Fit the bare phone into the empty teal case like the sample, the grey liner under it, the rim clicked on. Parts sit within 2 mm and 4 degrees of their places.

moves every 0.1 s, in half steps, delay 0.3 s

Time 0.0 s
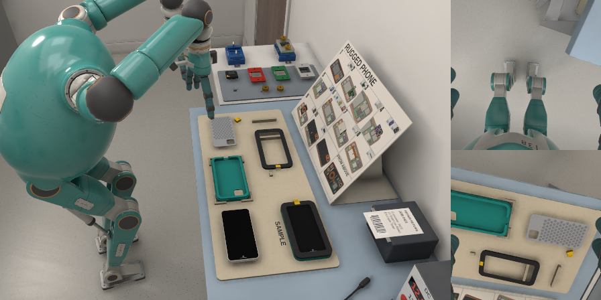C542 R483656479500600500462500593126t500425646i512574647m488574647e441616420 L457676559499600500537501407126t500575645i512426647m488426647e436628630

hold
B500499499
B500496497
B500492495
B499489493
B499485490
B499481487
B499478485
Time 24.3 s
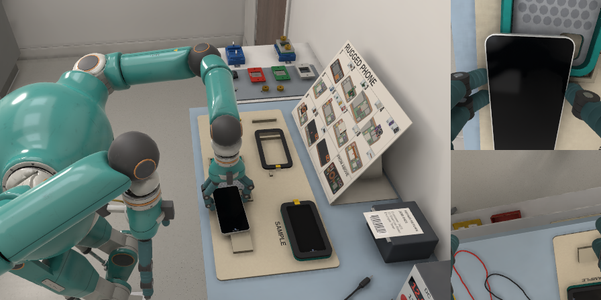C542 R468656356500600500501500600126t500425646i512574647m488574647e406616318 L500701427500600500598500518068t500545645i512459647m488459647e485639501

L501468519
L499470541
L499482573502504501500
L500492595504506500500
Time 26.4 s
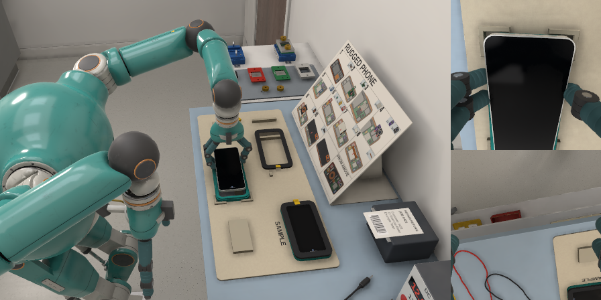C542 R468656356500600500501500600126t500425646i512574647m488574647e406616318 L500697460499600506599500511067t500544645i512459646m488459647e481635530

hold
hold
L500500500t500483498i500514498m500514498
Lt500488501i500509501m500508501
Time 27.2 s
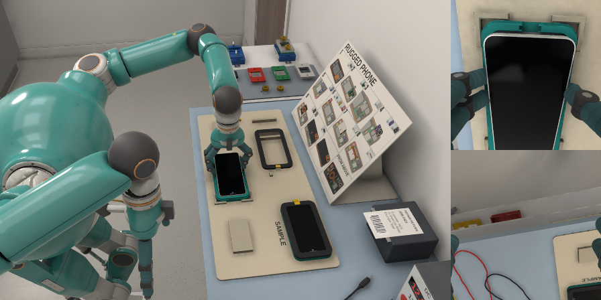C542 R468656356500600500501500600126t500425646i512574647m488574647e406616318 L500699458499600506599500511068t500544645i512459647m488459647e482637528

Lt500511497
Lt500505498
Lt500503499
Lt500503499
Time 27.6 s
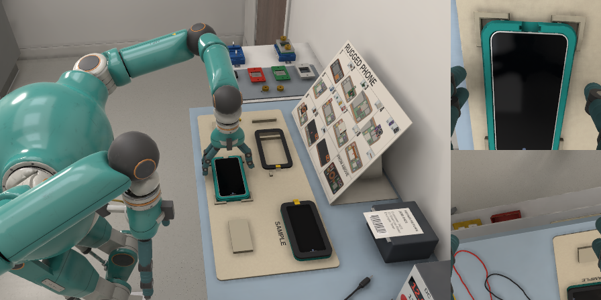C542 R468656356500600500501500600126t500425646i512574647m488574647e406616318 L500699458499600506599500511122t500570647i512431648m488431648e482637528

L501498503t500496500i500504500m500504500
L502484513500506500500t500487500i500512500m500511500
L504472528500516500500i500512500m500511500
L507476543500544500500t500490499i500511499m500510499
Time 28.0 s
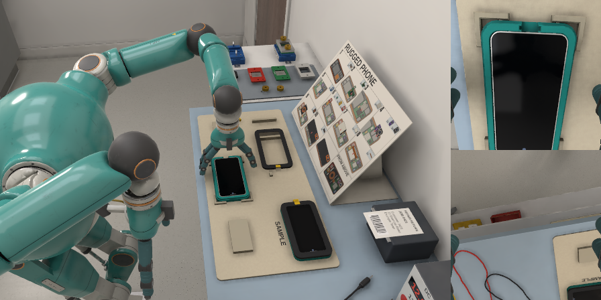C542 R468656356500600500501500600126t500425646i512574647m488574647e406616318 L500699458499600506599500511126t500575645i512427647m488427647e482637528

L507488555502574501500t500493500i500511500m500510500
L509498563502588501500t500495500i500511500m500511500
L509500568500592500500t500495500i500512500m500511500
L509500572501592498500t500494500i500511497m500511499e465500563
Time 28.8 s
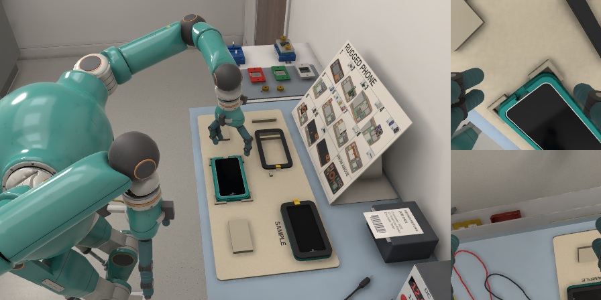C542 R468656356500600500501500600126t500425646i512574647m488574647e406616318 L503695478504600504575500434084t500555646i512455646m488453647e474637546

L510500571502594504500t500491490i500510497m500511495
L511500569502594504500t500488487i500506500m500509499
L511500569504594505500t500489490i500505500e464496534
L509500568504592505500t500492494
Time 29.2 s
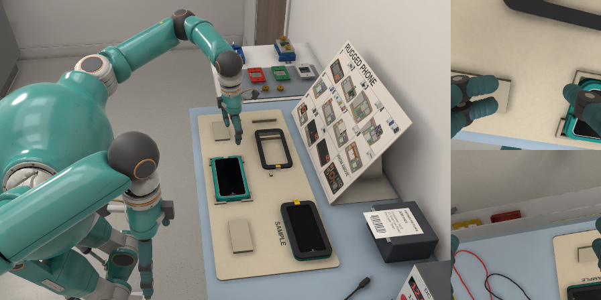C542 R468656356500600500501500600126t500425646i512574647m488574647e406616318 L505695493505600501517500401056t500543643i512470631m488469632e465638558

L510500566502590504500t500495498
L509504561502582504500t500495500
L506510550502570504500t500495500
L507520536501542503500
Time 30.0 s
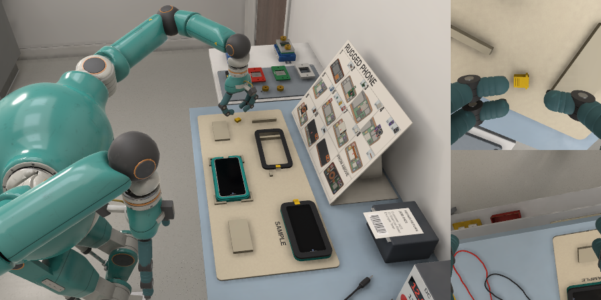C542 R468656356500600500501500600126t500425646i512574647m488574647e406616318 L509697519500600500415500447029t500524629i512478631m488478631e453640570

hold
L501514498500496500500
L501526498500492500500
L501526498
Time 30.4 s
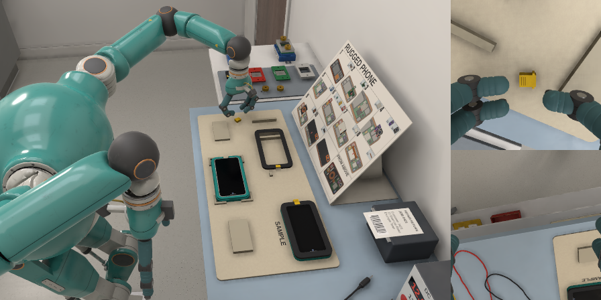C542 R468656356500600500501500600126t500425646i512574647m488574647e406616318 L509699521500600500415500447028t500523629i512478631m488478631e452641570

L501520498500498500500
L501516498
L500516500
hold
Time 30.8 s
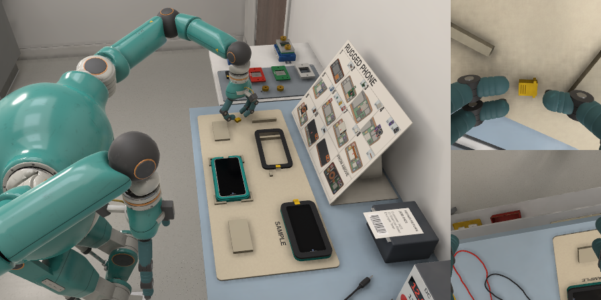C542 R468656356500600500501500600126t500425646i512574647m488574647e406616318 L509704521500600500417500444028t500523629i512478631m488478631e453643570

hold
L500500500
hold
Lt500497500i500504500m500504500
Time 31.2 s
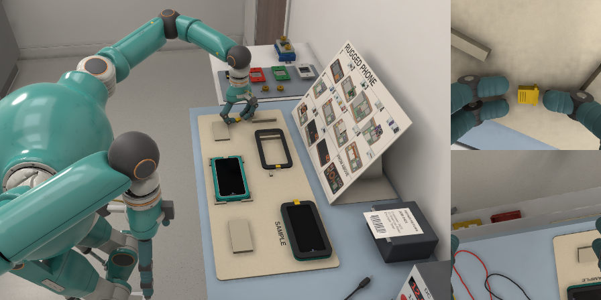C542 R468656356500600500501500600126t500425646i512574647m488574647e406616318 L509706521500600500417500444028t500523629i512478631m488478631e453644570

Lt500496500i500505500m500505500
Li500505500m500505500
Lt500497500i500505500m500505500
Lt500497500i500505500m500505500
Lt500497500i500505500m500505500
Lt500496500i500505500m500505500
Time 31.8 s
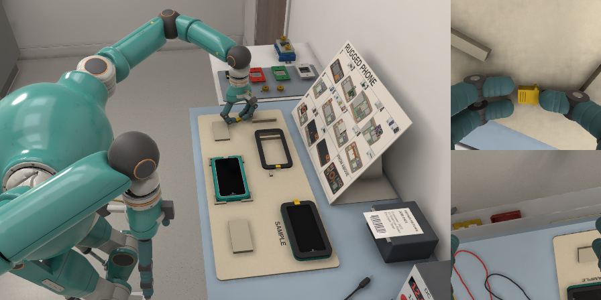C542 R468656356500600500501500600126t500425646i512574647m488574647e406616318 L509706521500600500417500444020t500520629i512483631m488483631e453644570

Lt500499500i500505500m500501500
Lt500500499i500501499m500501499
Lt500498498i500501498m500503498
L500500500i500500499
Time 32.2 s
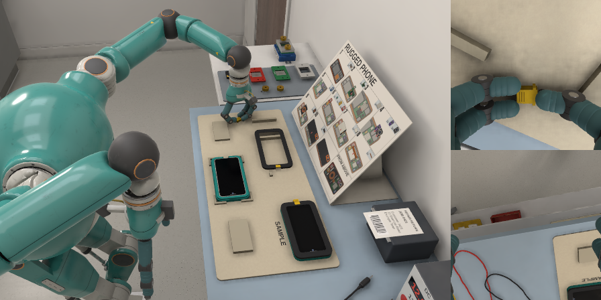C542 R468656356500600500501500600126t500425646i512574647m488574647e406616318 L509706521500600500417500444012t500517630i512488631m488487631e453644570

L498494499t500499499m500502499
L499486497
L499472490t500498500i500501500
L495464476500494500500
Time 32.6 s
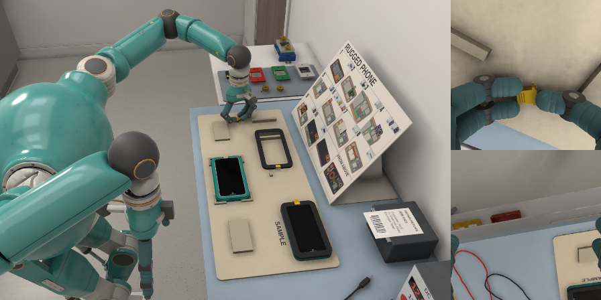C542 R468656356500600500501500600126t500425646i512574647m488574647e406616318 L509706521500600500417500444011t500517629i512489630m488488631e453644570

L487470446500468500500m500503499e520486482
L482484420500440500500t500498499i500501500e534488469
L479496405500426500500
L477500396498422499500t500497499
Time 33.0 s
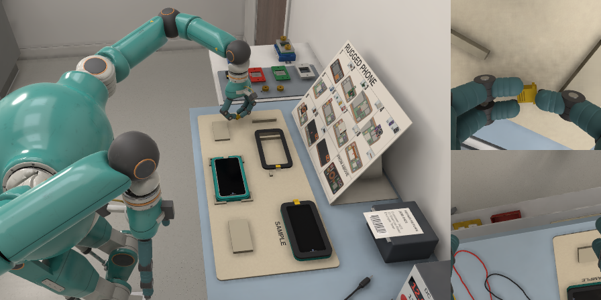C542 R468656356500600500501500600126t500425646i512574647m488574647e406616318 L508700517500600500420500440011t500517630i512490630m488488631e454642570

L477498394498422499500i500501500m500504499
L476500398497422501500
L478502411497428501500i500501500m500505498
L482504427498440499500e534492450
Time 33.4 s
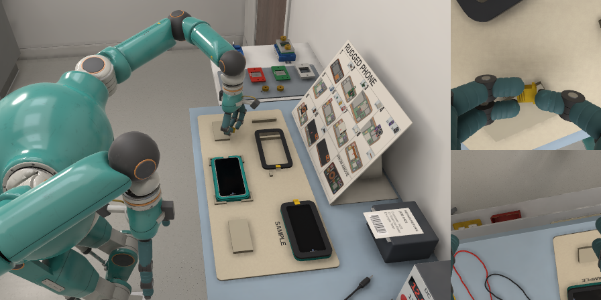C542 R468656356500600500501500600126t500425646i512574647m488574647e406616318 L504699496500600500462500407010t500516630i512490630m488487631e463641562

L487512446500464500500
L492516465
L496514484
hold
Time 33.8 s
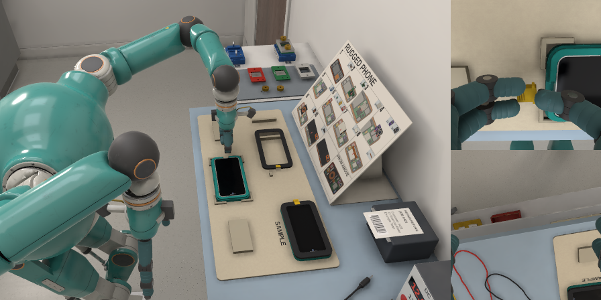C542 R468656356500600500501500600126t500425646i512574647m488574647e406616318 L499699478500600500509500400010t500516630i512491630m488488632e472641550

hold
hold
L501502498498504499500
L501504498498508499500
L501504498500510500500
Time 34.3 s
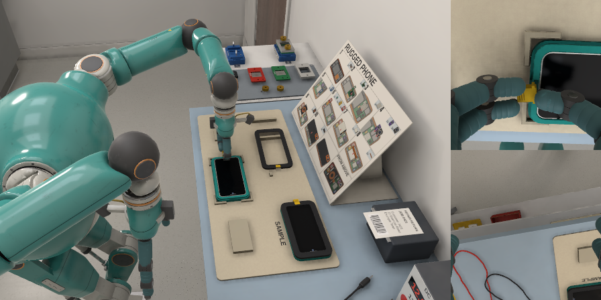C542 R468656356500600500501500600126t500425646i512574647m488574647e406616318 L498702475500600500511500401009t500516630i512491630m488488632e475641546

L499502497500508500500
hold
L500500500
hold
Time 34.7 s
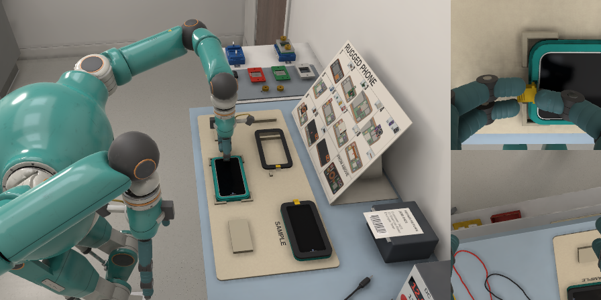C542 R468656356500600500501500600126t500425646i512574647m488574647e406616318 L498702474500600499507499400009t500516630i512491630m488488632e475642546

hold
L500500500504502500500
L501500498507506500500
L501500498507506500500
L500502500505504499500
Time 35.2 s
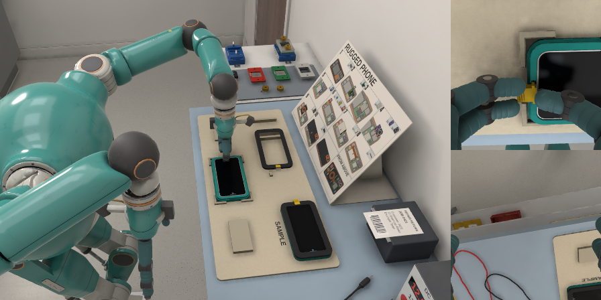C542 R468656356500600500501500600126t500425646i512574647m488574647e406616318 L498702474500600500505500400009t500516630i512491630m488488632e475642546

L500506500
L500510500
hold
hold
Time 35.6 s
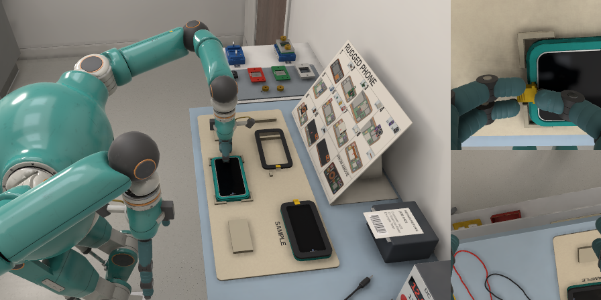C542 R468656356500600500501500600126t500425646i512574647m488574647e406616318 L499703474501600504501504400009t500516630i512491630m488488632e476642544

hold
hold
L500492500
L500486500
L502488501
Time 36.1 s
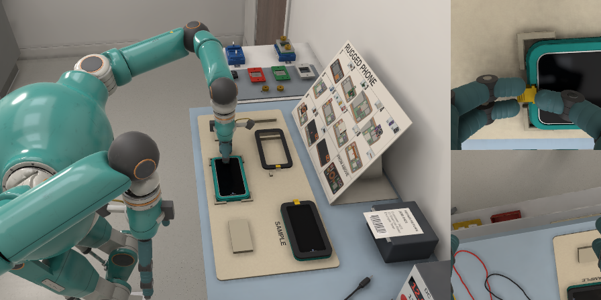C542 R468656356500600500501500600126t500425646i512574647m488574647e406616318 L499704474501600504501504400009t500516630i512491630m488488632e476642544

hold
L500500500
hold
L500500500501500503500
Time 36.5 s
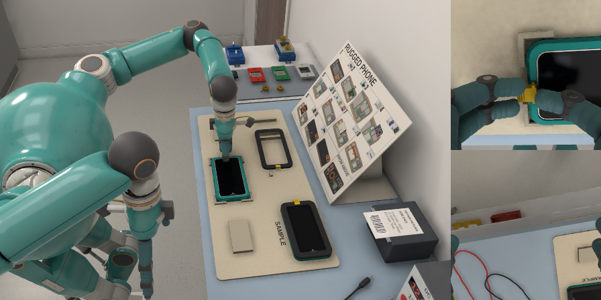C542 R468656356500600500501500600126t500425646i512574647m488574647e406616318 L499702474501600504501504400010t500516630i512491630m488488632e476641544

L500500500498500508500
L503500499496500514500
L504502500495498520500
L504502500494496526500
L503504502492496533500
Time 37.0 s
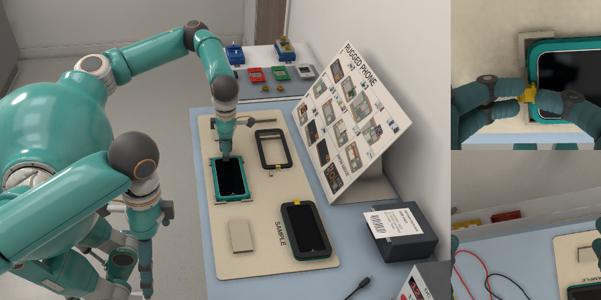C542 R468656356500600500501500600126t500425646i512574647m488574647e406616318 L499702474498600504501504400010t500516630i512491630m488488632e476642544

L503502502492498533500
L504502500492498533500
L504504500492496533500
L503504502492496533500
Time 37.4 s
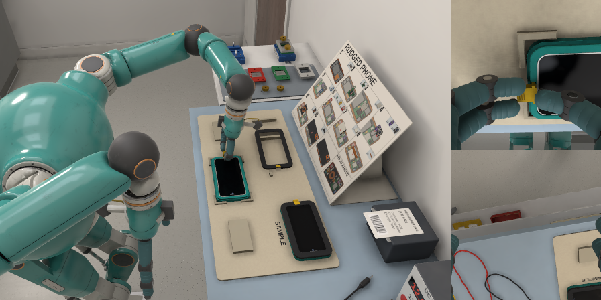C542 R468656356500600500501500600126t500425646i512574647m488574647e406616318 L499702474479598499503500400009t500516630i512491630m488488632e477645542

L503504502492496533500
L503504502494498529500
L502504501495498525500
L502502501496498519500
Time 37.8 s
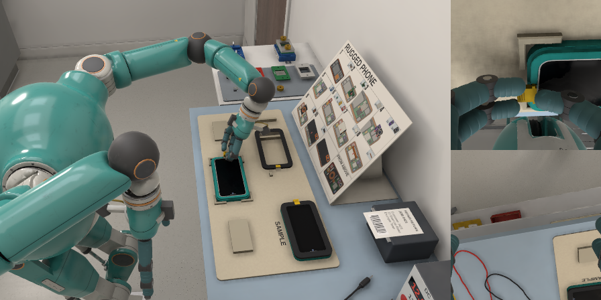C542 R468656356500600500501500600126t500425646i512574647m488574647e406616318 L499702474456590493506495400009t500516630i512491630m488488632e480650538

L502502501498498511500
L500502500500500504500
hold
L500500500
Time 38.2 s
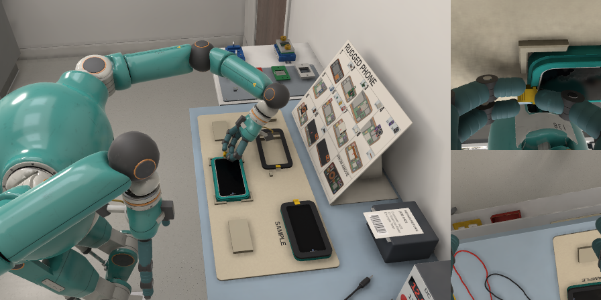C542 R468656356500600500501500600126t500425646i512574647m488574647e406616318 L499703474440579488509492401010t500516630i512492630m488488632e481654534

hold
hold
L500500500505500496500
L498498499510502492500
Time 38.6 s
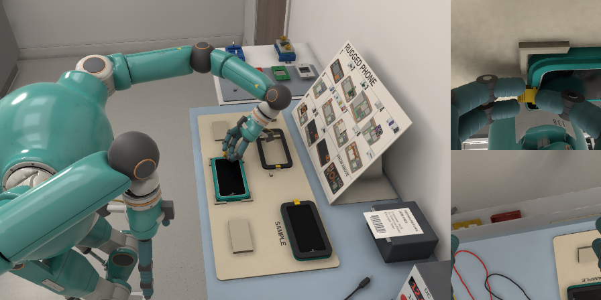C542 R468656356500600500501500600126t500425646i512574647m488574647e406616318 L499703474439578488509492401010t500516630i512492630m488488632e482655534

L498498499510502492500
L498498499507502492500
L500500500503502495500
hold
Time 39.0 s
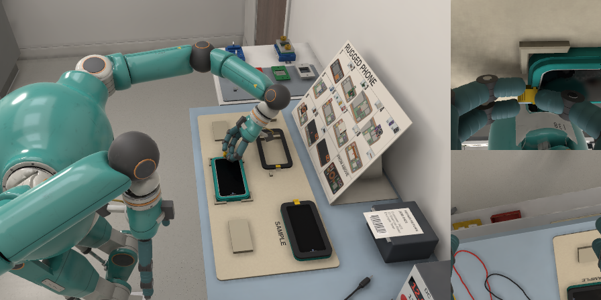C542 R468656356500600500501500600126t500425646i512574647m488574647e406616318 L499703474441580491509495400010t500516630i512492630m488488632e482654534

hold
hold
L500500500507498504500e501486491
L500502500513498505500e505478480
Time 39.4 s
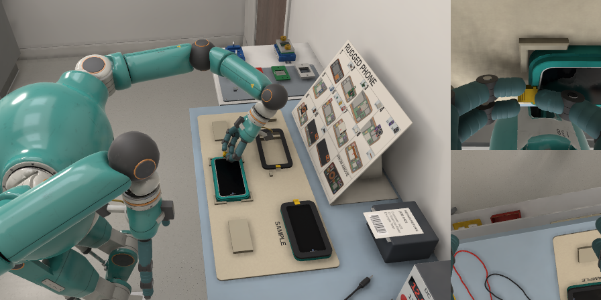C542 R468656356500600500501500600126t500425646i512574647m488574647e406616318 L499703474444583494507498400010t500516630i512492630m488488632e482652533

L500502500517498507500
L500502500517496510500e510486467
L500502500514496508500
L499502502510498506500e506488478
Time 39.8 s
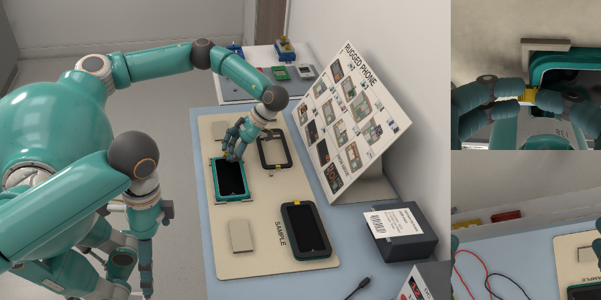C542 R468656356500600500501500600126t500425646i512574647m488574647e406616318 L499703474442582498508503400010t500516630i512492630m488488632e482650531

L499506502
L501510503
hold
hold
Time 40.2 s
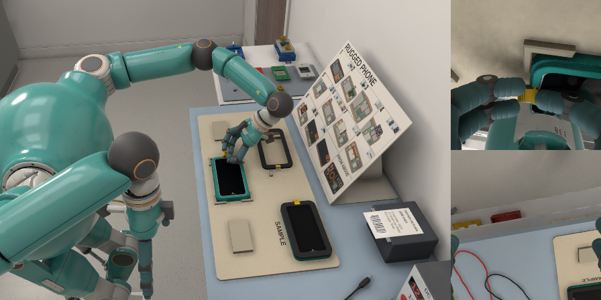C542 R467656356500600500501500600126t500425646i512574647m488574647e406616318 L499703474437578504510513401010t500516630i512492630m488488632e484647525

hold
hold
hold
L499504502t500498500m500506496
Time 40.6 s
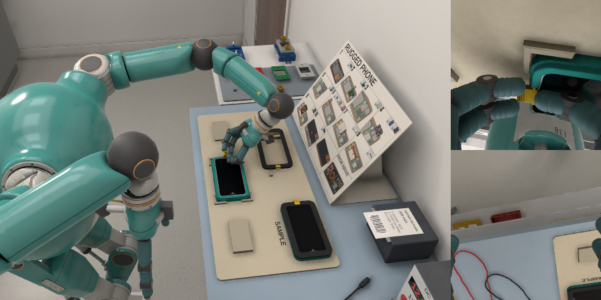C542 R467656356500600500501500600126t500425646i512574647m488574647e406616318 L499703474437578505509514401009t500516629i512492630m488487632e484647525

L500498500
hold
hold
hold
L500500500497500498500
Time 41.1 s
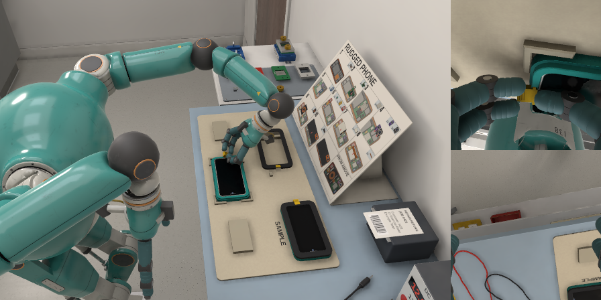C542 R468656356500600500501500600126t500425646i512574647m488574647e406616318 L499702474437578505510514401010t500516630i512491630m488488631e484647525

L502500501491500495500
L501500503489500491500
L501500503487500490500
L502500501488500493500
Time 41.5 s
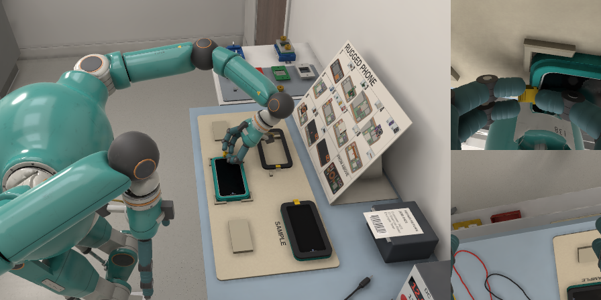C542 R468656356500600500501500600126t500425646i512574647m488574647e406616318 L499702474438578504510513401010t500517630i512492630m488488631e484647525

L502500501491500495500
hold
hold
hold
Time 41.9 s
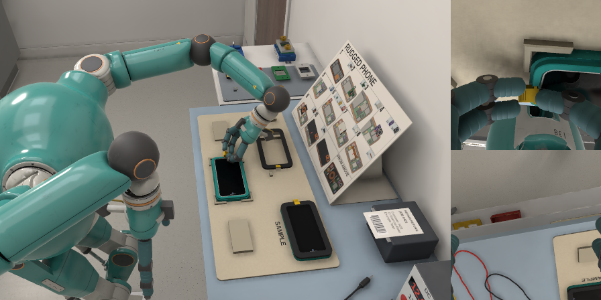C542 R468656356500600500501500600126t500425646i512574647m488574647e406616318 L500702474442582497510504401010t500517630i512492630m488488631e482646531

L500502500499500509500
L499502502502500517500
L499504502502500517500t500496498m500504499
L498502503501500514500
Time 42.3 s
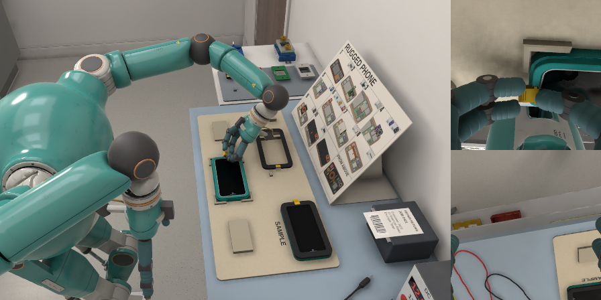C542 R468656356500600500501500600126t500425646i512574647m488574647e406616318 L500702474443582496510502401010t500517630i512492630m488488631e482646532

hold
hold
hold
L499502502498500499500
